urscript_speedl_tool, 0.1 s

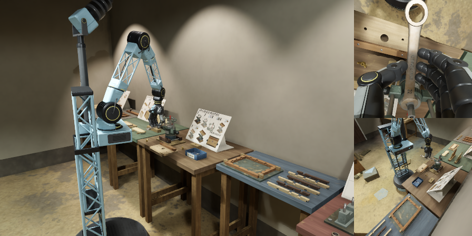R -170 538 2005, -8 100 5, -77 -10 63, 16, tips 0 -23 175, 30 17 178, 0 17 178, -30 16 178. Base. Camera 1564, 0 23 97, 100 1 0

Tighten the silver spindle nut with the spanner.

speedl(in_tool([-0.006, 0.001, 0.001, 0.00, 0.00, 0.00]), a=5)
rq_move(252)
set_thumb([0.000, 0.000, 0.000])
set_index([0.000, 0.000, 0.000])
set_middle([0.000, 0.000, 0.000])
set_ring([0.000, 0.000, 0.000])
set_base([0.000, 0.000, 0.00])
